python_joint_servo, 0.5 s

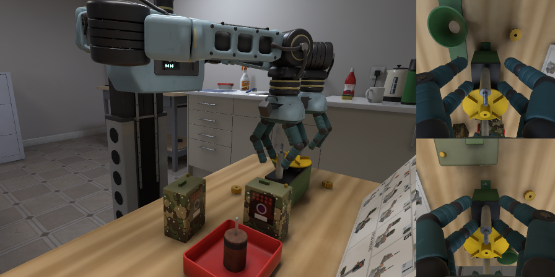R joints 81 27 -86 88 82 -89 -119, 502 -87 129, 0 0 -100, -100 1 0, 33, tips 19 -24 131, 19 24 131, -19 18 130, -19 -18 130. L joints 78 28 -82 89 79 -92 -121, 502 92 129, 0 0 -100, 100 0 0, 46, tips 18 31 131, 19 -31 131, -19 -25 131, -19 25 131. Torso joints 668. Base. Camera 693 -576 298, -60 76 -25, 78 62 2
right.servo_j([1.413, 0.479, -1.501, 1.535, 1.429, -1.559, -2.084])
right.gripper.move(0.033)
right.move_thumb(0.019, -0.024, 0.131)
right.move_index(0.019, 0.024, 0.131)
right.move_middle(-0.019, 0.018, 0.130)
right.move_ring(-0.019, -0.018, 0.130)
left.servo_j([1.357, 0.490, -1.428, 1.545, 1.378, -1.603, -2.108])
left.gripper.move(0.046)
left.move_thumb(0.018, 0.031, 0.131)
left.move_index(0.019, -0.031, 0.131)
left.move_middle(-0.019, -0.025, 0.131)
left.move_ring(-0.019, 0.025, 0.131)
torso.move(0.668)
base.move(0.000, 0.000, 0.000)

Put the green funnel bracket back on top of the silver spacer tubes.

right.servo_j([1.502, 0.598, -1.403, 1.743, 1.534, -1.706, -1.999])
right.move_thumb(0.019, -0.025, 0.131)
right.move_index(0.019, 0.025, 0.131)
right.move_middle(-0.019, 0.025, 0.131)
right.move_ring(-0.019, -0.024, 0.131)
left.servo_j([1.442, 0.559, -1.340, 1.669, 1.473, -1.739, -2.058])
left.gripper.move(0.069)
left.move_thumb(0.018, 0.043, 0.131)
left.move_index(0.019, -0.044, 0.131)
left.move_middle(-0.019, -0.043, 0.131)
left.move_ring(-0.019, 0.043, 0.131)
